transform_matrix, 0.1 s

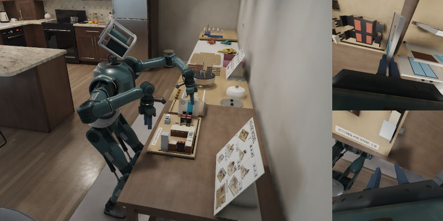R 351 -358 187, 0 1 -100, 61 -79 -1, 39. L 542 81 141, 21 0 -98, 0 100 0, 7. Base. Camera 673 -1444 855, -18 87 -46, 98 21 1
right matrix: 0.792 0.610 -0.002 0.351 0.610 -0.792 0.007 -0.358 0.002 -0.007 -1.000 0.187; gripper: 0.039
left matrix: -0.979 -0.005 0.205 0.542 -0.004 1.000 0.004 0.081 -0.205 0.003 -0.979 0.141; gripper: 0.007
base: 0.000 0.000 0.000

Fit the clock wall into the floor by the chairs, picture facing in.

right matrix: 0.792 0.610 -0.002 0.351 0.610 -0.792 0.007 -0.358 0.003 -0.007 -1.000 0.188
left matrix: -0.981 -0.005 0.195 0.542 -0.006 1.000 -0.003 0.081 -0.195 -0.004 -0.981 0.133; gripper: 0.005
